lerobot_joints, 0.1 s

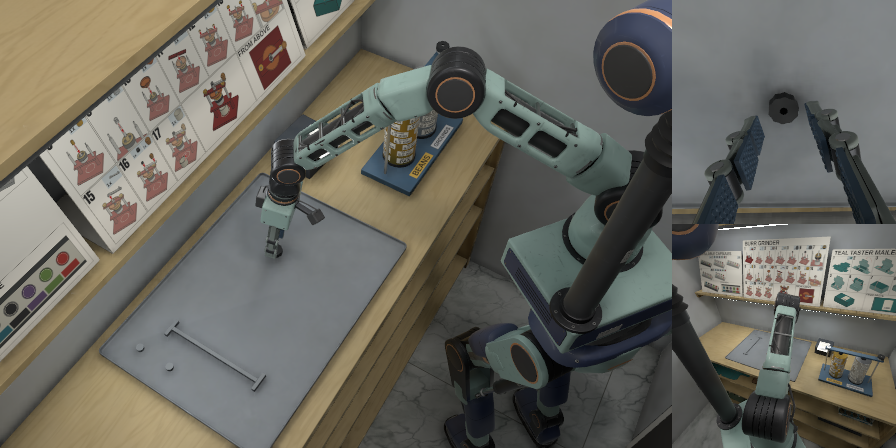R joints -48 59 16 74 -22 40 17, 384 552 56, 10 14 -99, -81 59 0, 45. Torso joints 385. Base. Camera -438 731 1252, 55 -22 -81, -37 -93 0
{"j1.pos": -48.2, "j2.pos": 59.4, "j3.pos": 16.0, "j4.pos": 73.8, "j5.pos": -22.2, "j6.pos": 39.8, "j7.pos": 17.3, "grip.pos": 33, "t1.pos": 385.4, "forward.pos": 0.0, "left.pos": 0.0, "turn_left.pos": 0.0}

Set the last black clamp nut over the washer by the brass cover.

{"j1.pos": -48.3, "j2.pos": 59.3, "j3.pos": 15.8, "j4.pos": 74.0, "j5.pos": -22.1, "j6.pos": 39.6, "j7.pos": 17.9, "grip.pos": 33, "t1.pos": 385.4, "forward.pos": -0.1, "left.pos": 0.1, "turn_left.pos": 0.0}
